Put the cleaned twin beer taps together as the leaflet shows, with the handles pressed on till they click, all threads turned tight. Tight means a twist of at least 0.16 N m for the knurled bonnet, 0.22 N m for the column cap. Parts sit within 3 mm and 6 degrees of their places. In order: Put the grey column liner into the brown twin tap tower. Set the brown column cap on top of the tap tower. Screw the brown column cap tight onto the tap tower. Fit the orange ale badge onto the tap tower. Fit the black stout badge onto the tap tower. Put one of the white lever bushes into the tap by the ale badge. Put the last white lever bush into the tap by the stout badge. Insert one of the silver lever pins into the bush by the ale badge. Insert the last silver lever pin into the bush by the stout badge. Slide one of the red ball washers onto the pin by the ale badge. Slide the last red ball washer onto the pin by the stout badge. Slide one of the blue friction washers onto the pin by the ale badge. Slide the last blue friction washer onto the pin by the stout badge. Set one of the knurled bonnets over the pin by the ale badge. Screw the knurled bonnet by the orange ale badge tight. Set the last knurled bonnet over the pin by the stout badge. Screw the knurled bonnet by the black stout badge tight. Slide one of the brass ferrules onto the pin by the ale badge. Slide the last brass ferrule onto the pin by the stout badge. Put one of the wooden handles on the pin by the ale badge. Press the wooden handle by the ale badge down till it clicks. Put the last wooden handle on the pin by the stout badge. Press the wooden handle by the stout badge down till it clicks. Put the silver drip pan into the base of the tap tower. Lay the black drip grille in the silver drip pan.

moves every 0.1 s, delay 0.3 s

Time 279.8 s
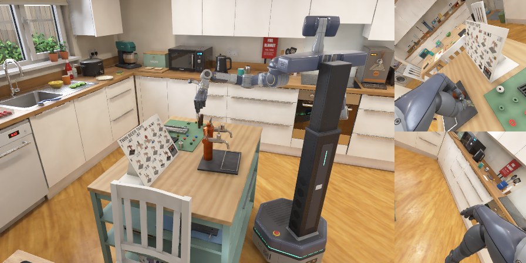C524 R737650750500600500464500593096t515488623i521606624m504606625r487607622l472604602e741657678 L504641659500600500530500595000t515463624i516445626m506455563r490457556l478458551e587605703

L541486468499485500500e510499504
L543495467500485499500
L542500467500486499500
L538504469499487500500
L526510479500491500500e506509500
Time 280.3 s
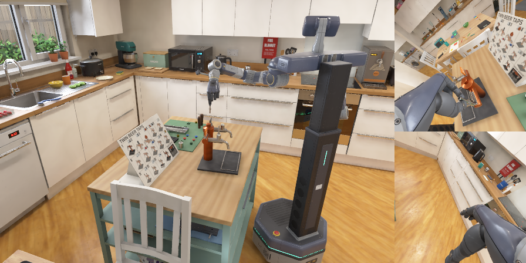C524 R737650750500600500464500593096t515488623i521606624m504606625r487607622l472604602e741657678 L525628644500600500506500600000t515463624i516445626m506455563r490457556l478458551e592602706

L513515489500495499500e505507500
L505511496
hold
hold
hold
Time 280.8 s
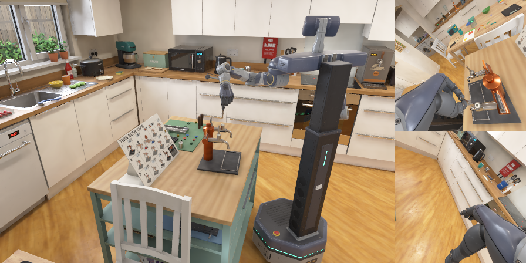C524 R737650750500600500464500593096t515488623i521606624m504606625r487607622l472604602e741657678 L539632633500600500488500599000t515463624i516445626m506455563r490457556l478458551e594607705

hold
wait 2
L499501499
hold
L500500498
hold
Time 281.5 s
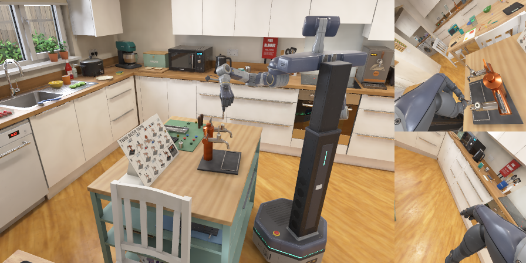C524 R737650750500600500464500593096t515488623i521606624m504606625r487607622l472604602e741657678 L539633633500600500488500599000t515463624i516445626m506455563r490457556l478458551e594607705

hold
L500504500498500500500
L499508500496500500500
L499512500497500500500
L500514499
L500512499t502491497
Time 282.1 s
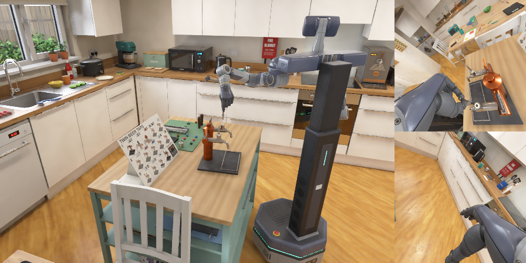C524 R737650750500600500464500593096t515488623i521606624m504606625r487607622l472604602e741657678 L539634633500600498488502599000t515463624i516445626m506455563r490457556l478458551e596610705

L500509499
hold
hold
hold
hold
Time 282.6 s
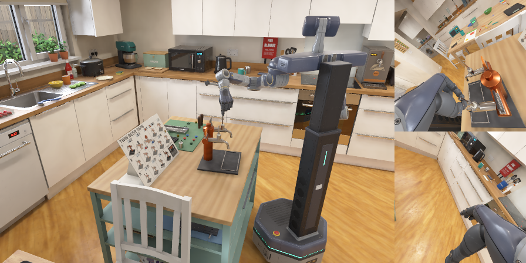C524 R737650750500600500464500593096t515488623i521606624m504606625r487607622l472604602e741657678 L539640633500600496488504599000t516463624i516445626m506455563r490457556l478458551e597613704

L500507499
L500513498
L500514499
L500512499e503503499
L499508499500500499500e501500500
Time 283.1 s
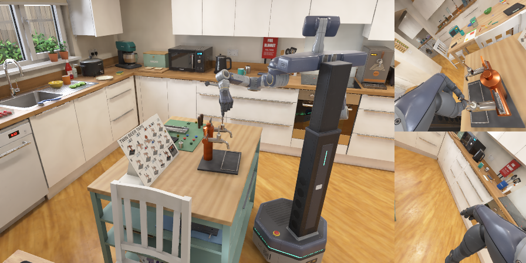C524 R737650750500600500464500593096t515488623i521606624m504606625r487607622l472604602e741657678 L539642633500600496488504599000t516463624i516445626m506455563r490457556l478458551e598615704

hold
hold
hold
L500500499
L500498499
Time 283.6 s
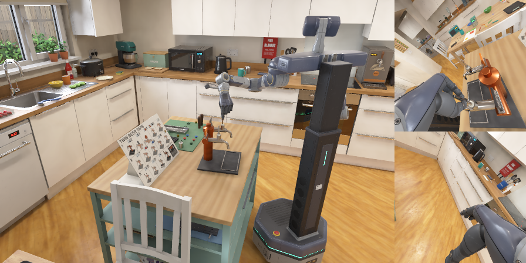C524 R738650750500600500464500593096t515488623i521606624m504606625r487607622l472604602e741657678 L539645633501600496488504599000t516462624i516445626m506455563r490457556l478458551e599615703

L500498498
L501498498
L502499498
L501501498
L500503499
L500503499
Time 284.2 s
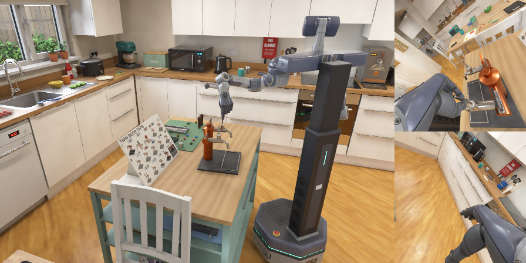C524 R737650750500600500464500593096t515488623i521606624m504606625r487607622l472604602e741657678 L539644633501600496488504599000t516463624i516445626m506455563r490457556l478458551e599615704

L500503499
hold
L500501499
hold
hold
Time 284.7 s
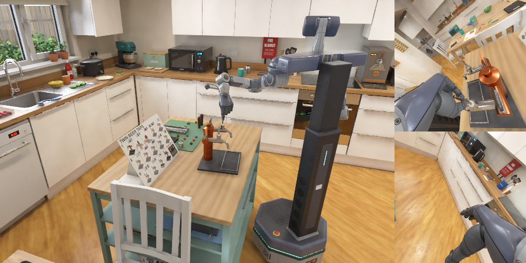C524 R737650750500600500464500593096t515488623i521606624m504606625r487607622l472604602e741657678 L539646633501600496488504599000t516463624i516445626m506455563r490457556l478458551e599616703

hold
L500506499
L500513499
L500513499
L500509499
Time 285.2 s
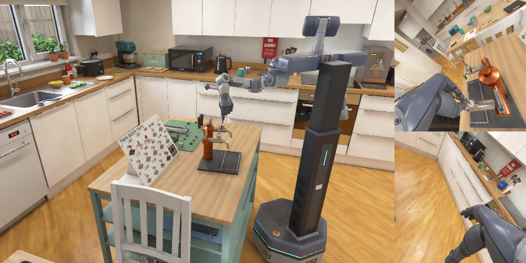C524 R737650750500600500464500593096t515488623i521606624m504606625r487607622l472604602e741657678 L539646633501600496488504599000t516463624i516445626m506455563r490457556l478458551e599616703

hold
L500501499
hold
hold
Lt500494498i501508497
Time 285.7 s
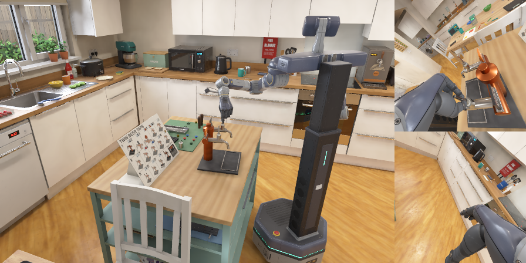C524 R737650750500600500464500593096t515488623i521606624m504606625r487607622l472604602e741657678 L539651633501600496488504599000t516463624i516445626m506455563r490457556l478458551e600619702

Lt500498499i500503499
Lt500501500i500499500
Lt500502500i500497500
Lt501503500i500496500
Lt500504500i499495500
Lt500504500i499494500m500502503r500500503l501502502
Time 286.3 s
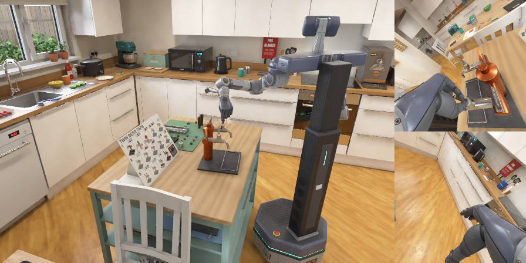C524 R737650750500600500464500593096t515488623i521606624m504606625r487607622l472604602e741657678 L539651633501600496488504599001t516465624i516444626m506455563r490457556l478458551e600619702

Lt499502500i499496500m500501504r500501504l501502506
Lm500500506r500502507l500501504
Lm500500504r500501504l500501503
Lm500502505r500499503l500500502
Li500501500m500502504r500500502
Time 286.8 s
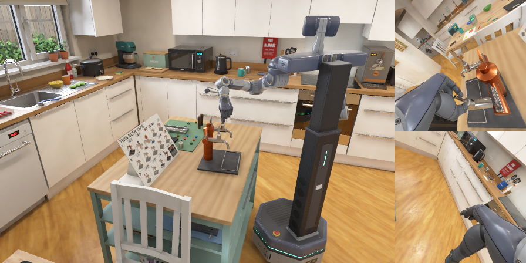C524 R737650750500600500464500593096t515488623i521606624m504606625r487607622l472604602e741657678 L539651633501600496488504599007t515469624i515437626m506456567r490459560l479460555e600619702

Lm500500505r500500502l500500502
Lm500500502
L500498499m500499502r500500502l500500502
L500491499
L500483499r500501501l501500501e496490504
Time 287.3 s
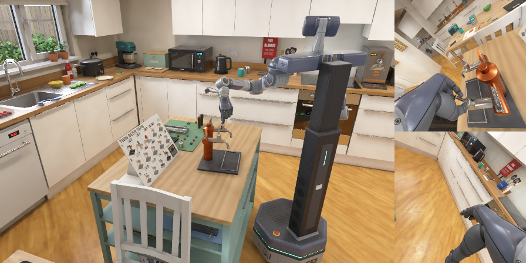C524 R737650750500600500464500593096t515488623i521606624m504606625r487607622l472604602e741657678 L539651633501600496488504599006t515469624i515438626m506457573r490459564l478461558e600619702

L500475499e493485505
L501471499e493484505
L501475498
L500483498
L500492499
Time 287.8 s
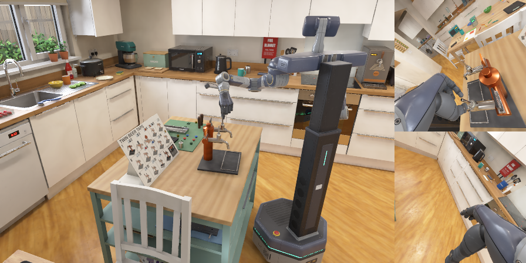C524 R737650750500600500464500593096t515488623i521606624m504606625r487607622l472604602e741657678 L539641633501600496488504599007t515469624i515438626m506457574r490460566l479461559e598613704

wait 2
L500500499
Lt500505501i500493501m500500504
Lt499518503i501480502m499496521
Lt500532501i503468501m498475542
Lt500536498i505467499m497452546
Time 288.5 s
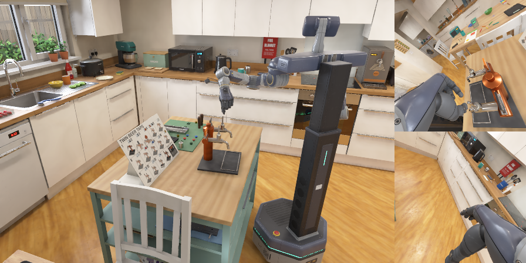C524 R737650750500600500464500593096t515488623i521606624m504606625r487607622l472604602e741657678 L539636633501600496488504599007t515469624i515438626m506457574r490460566l479461559e596611705

Lt501528496i506475496m501446529
Li506487497m502462509
Lm502478500
hold
hold
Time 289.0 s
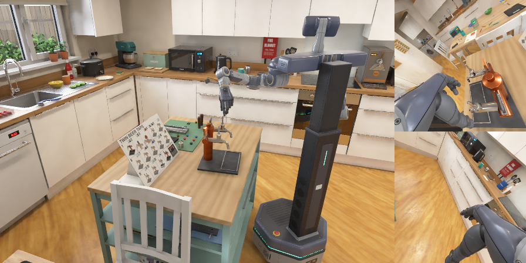C524 R737650750500600500464500593096t515488623i521606624m504606625r487607622l472604602e741657678 L539636633501600496488504599091t515509624i521398625m505408626r490460566l479461559e596611705

hold
L500498499t500498501i500502501m500501500
L496491503500503500500t500486501i500512501m500510500
L491485508500506500500t500484501i500514501m500512500
L485488516501511500500t500487501i500512500m500512500
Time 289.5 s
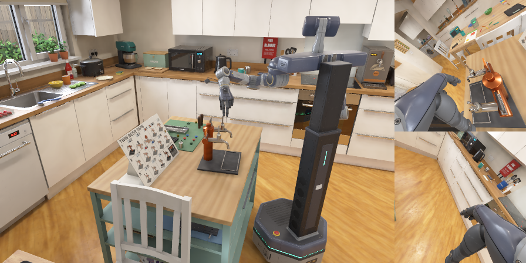C524 R737650750500600500464500593096t515488623i521606624m504606625r487607622l472604602e741657678 L539636633501600496488504599096t515512623i524395624m506393625r490460566l479461559e596611705

L479495523501516500500i500510499m500512500e507493504
L476503526501518499500i500511500m500512500e509496504
L476509526501519499500t500499498i500512500m500512500e508501502
L476518525501519500500t500493499i500513500m500512500e508507500
L476527525501518500500t500491499i500505500m500512500e508511498
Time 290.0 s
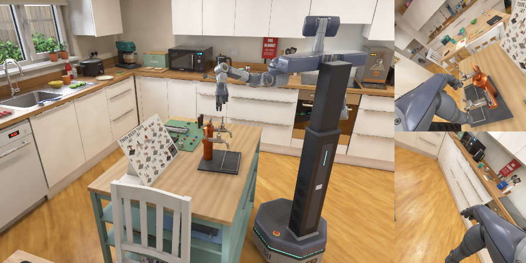C524 R737650750500600500464500593096t515488623i521606624m504606625r487607622l472604602e741657678 L530632643501600497512503599068t515496625i524415625m506412625r490460566l479461559e598607706

L476533525501518500500t500490500i500505500m501505500e507513497
L477537525501517500500t500489500i500503500m501504500e506515496
L478540524501517500500t500498500i500503500m500501500e504517494
L479541523501516501500t500495499i500505499m500505499r500500498l500500498e503517493
L480542521501515501500t500496500i500501500m500501500r500500501l500501500e501517493
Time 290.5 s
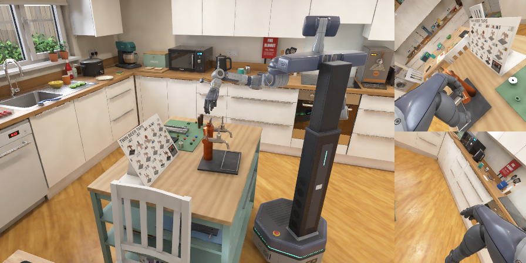C524 R737650750500600500464500593096t515488623i521606624m504606625r487607622l472604602e741657678 L516648658501600497545502589044t515485625i524426625m507426625r490460566l479461559e601613705

L480543521501515500500i500501500m500501500r500499500l500501500
L480543520501515500500t500498500i500498500m500499500r500500501l500500501
L480543520501515501500m500499500
L480544520501515501500i500499500e492514489
L480543520501515500500
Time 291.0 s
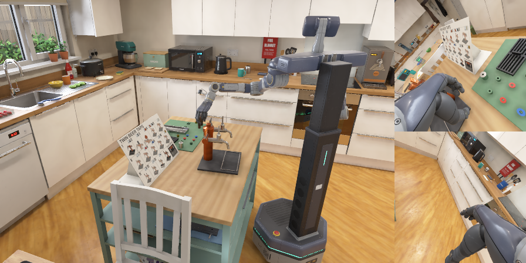C524 R737650750500600500464500593096t515488623i521606624m504606625r487607622l472604602e741657678 L504671670501600498570501572036t515479624i524429625m506428625r490459566l479461559e601623700

L481541519501514500500
L484539517501512501500
L489531511501508501500
L495522505501504501500
L498511501
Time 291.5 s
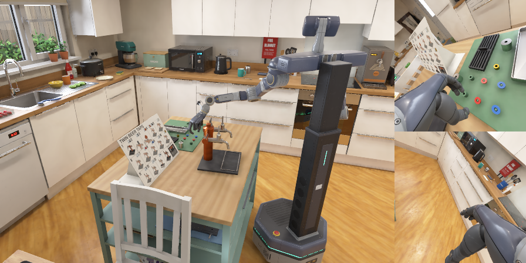C524 R737650750500600500464500593096t515488623i521606624m504606625r487607622l472604602e741657678 L494695682501600499586500551037t515479624i524428625m506428625r490460566l478461559e594630693

hold
hold
hold
hold
L500505498
L500512498500501500500e496501498
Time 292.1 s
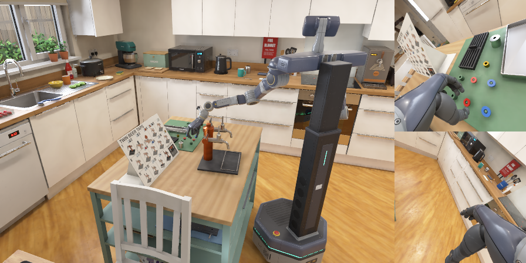C524 R737650750500600500464500593096t515488623i521606624m504606625r487607622l472604602e741657678 L492702683500600500588500548037t515479624i524428625m506427625r490460566l478461559e593633691

L500514498e496502497
L500511500
L501507499
hold
hold
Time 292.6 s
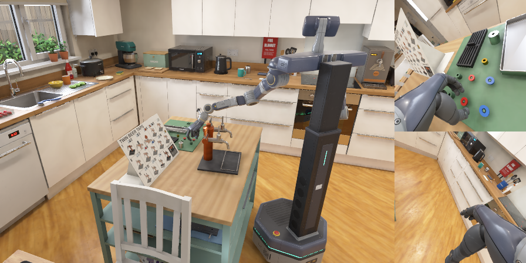C524 R737650750500600500464500593096t515488623i521606624m504606625r487607622l472604602e741657678 L492707683500600500588500547037t515479624i524428625m506427625r490460566l478461559e591634689

hold
hold
hold
L500498500
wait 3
Lt500496500i500504500m500504500
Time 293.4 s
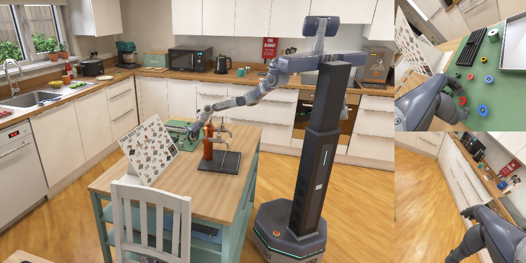C524 R737650750500600500464500593096t515488623i521606624m504606625r487607622l472604602e741657678 L492707683500600500588500547037t515479624i524428625m506428625r490460566l478461559e591634689

hold
Lt500496500i500504500m500505500
Lt499497500i500504500m500505500
Lt499497500i500504500m500504500
Lt500497500i500504500m500505500
Lt500497500i500504500m500505500
Lt500496500i500504500m500505500
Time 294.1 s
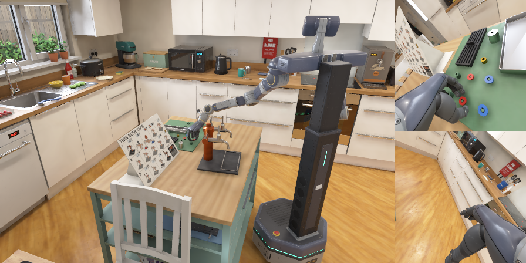C524 R737650750500600500464500593096t515488623i521606624m504606625r487607622l472604602e741657678 L492707683500600500588500547025t515474624i524434625m506434625r490460566l478461559e591634689

Li500504500m500505500
Lt500496500i500504500m500505500
Lt500501500i500505500m500499500
Li500505500m500499500
Lt500497499i499500500m500502499
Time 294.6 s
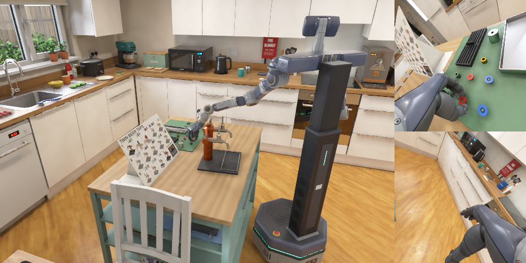C524 R737650750500600500464500593096t515488623i521606624m504606625r487607622l472604602e741657678 L492707683500600500588500547016t515471624i524440625m506440626r490460566l478461559e591634689

Lt501492499i499501499m500505499r500500499l501500499
Li499501499r500500497l501500497
Lt500492498i500503498m499505498
Li500503499m499506498r500500497
Lr500500497l501500498
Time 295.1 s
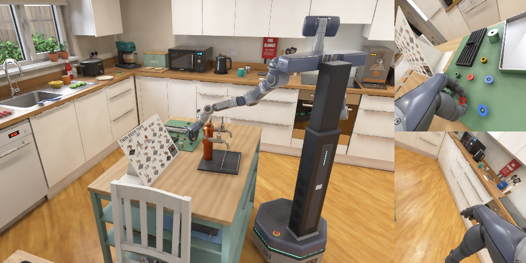C524 R737650750500600500464500593096t515488623i521606624m504606625r487607622l472604602e741657678 L492707683500600500588500547014t516470625i523442625m507440626r490460565l479461558e591634689

Ll501499498
L501498498r500500497l500499498
L501492498t499493498r500500497l500500498
L501482499
L502469497m500506497r500499498l500499498
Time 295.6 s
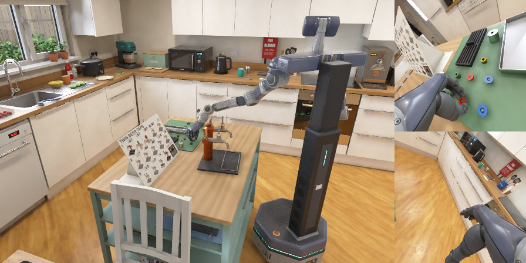C524 R737650750500600500464500593096t515488623i521606624m504606625r487607622l472604602e741657678 L492707683500600500588500547013t516469624i524443625m506441626r490460561l479460555e592634689

L504458492500499499500
L506453485500498499500t498492498r500499498e507482516
L509454479500497500500t498490498m500507497r500499498l500499499e508482515
L511456474500497500500t498489497i499503499e507485512
L512459470500496500500t499489497r499499499l500499499e505486510
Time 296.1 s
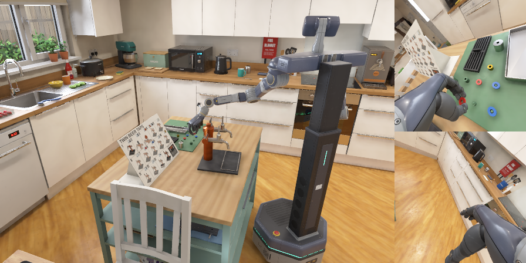C524 R737650750500600500464500593096t515488623i521606624m504606625r487607622l472604602e741657678 L494689680500600500588500548012t516469624i524443625m506441626r490459558l479459552e595628695

L513462467500495500500m500508496r499498499
L514464465500496500500i500502499
L515465464500496499500
L515465464500495499500e494486505
L515466464500495500500e492484505
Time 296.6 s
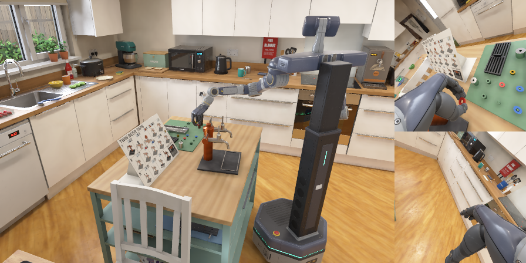C524 R737650750500600500464500593096t515488623i521606624m504606625r487607622l472604602e741657678 L501667663499600501584500555012t515469624i523444624m507441626r490457556l478458551e598621701

L515466463499495500500e489483504
L515466463499495500500e487485502
L515467462500495500500
L516469461500495499500
L516472459500495499500
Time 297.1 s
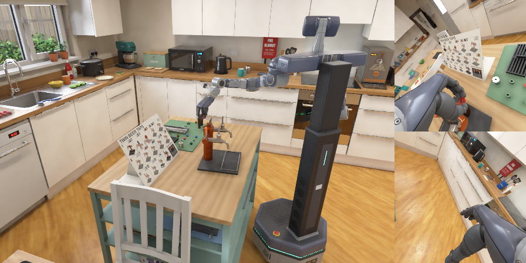C524 R737650750500600500464500593096t515488623i521606624m504606625r487607622l472604602e741657678 L510647644500600500578500562012t515469624i524444624m507440626r490457556l478458551e592612703

L517476458500495500500e475483493
L518479456500494500500e474482492
L519485454500494500500i499501500
L520492453500494500500
L519498453500494500500
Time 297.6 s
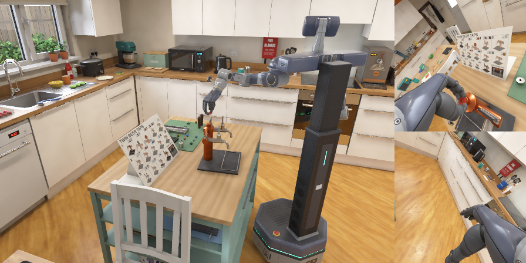C524 R737650750500600500464500593096t515488623i521606624m504606625r487607622l472604602e741657678 L519633621500600500571500570012t515469624i524444624m507441626r490457556l478458551e579603699

L518502455500494500500
L514507465500495500500e479498482
L509513480
L504512492
L502506498
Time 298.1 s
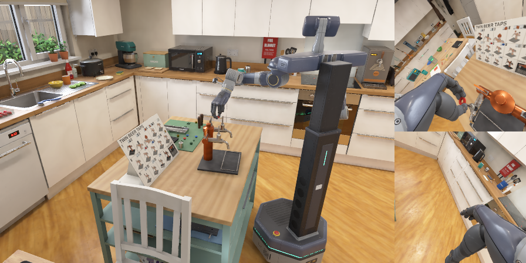C524 R737650749500600500464500593096t515488623i521606624m504606625r487607622l472604602e741657678 L529632598500600501564499577013t515469624i523443625m507441626r490457556l478458551e563600688

hold
hold
hold
hold
hold
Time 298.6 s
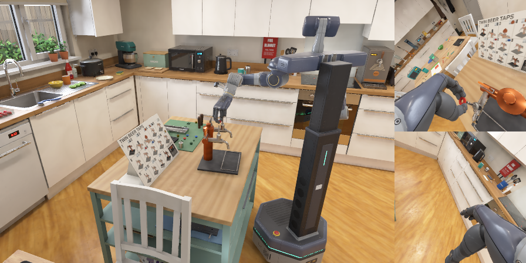C524 R737650750500600500464500593096t515488623i521606624m504606625r487607622l472604602e742657678 L530636596500600500563500577013t515469624i523443625m507441626r490457556l478458551e563602687

L500500499
hold
hold
L500502499498500497500
L499503500495500494500
L498503501492500492500
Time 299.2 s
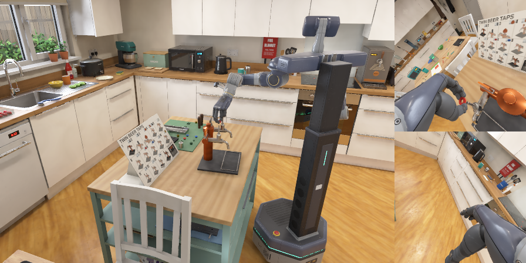C524 R737650750500600500464500593096t515488623i521606624m504606625r487607622l472604602e742657678 L530636596500600500563500577013t515469624i523443625m507441626r490457556l478458551e563602687

L498504502490500490500i500502499m499509496
L498505502490500488500
L497505502490500488500
L497505502489500488500e512515503
L498506502489500488500
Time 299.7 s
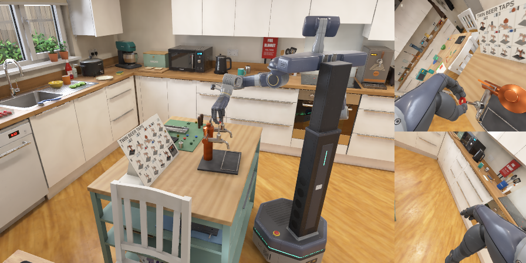C524 R737650750500600500464500593096t515488623i521606624m504606625r487607622l472604602e742657678 L529638596514598487563501577013t515469624i523443625m507441626r490457556l478458551e568609689

L498506502490500489500
L498505501491500490500
L498504501493500492500
L499503500496500494500
L500502499498500497500
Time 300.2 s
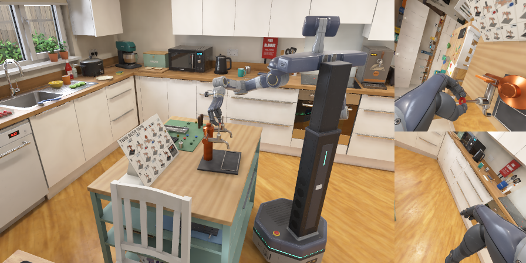C524 R737650750500600500464500593096t515488623i521606624m504606625r487607622l472604602e741657678 L528640597536588469563502577013t515469624i523443625m507441626r490457556l478458551e574618689

L501502499
L502502498
hold
L503500497
hold
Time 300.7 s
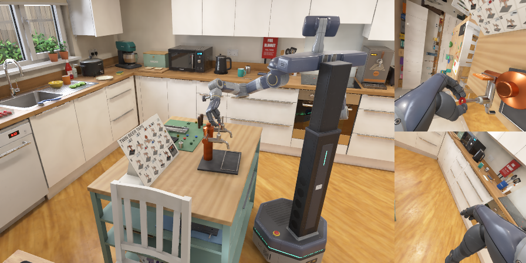C524 R737650750500600500464500593096t515488623i521606624m504606625r487607622l472604602e741657678 L528642597542583463564502577013t515469624i523443625m507441626r490457556l478458551e575621689

L502500498
L502500498501500501500
L503499498505500506500
L503498497510500512500
L503499496512500515500e492481504
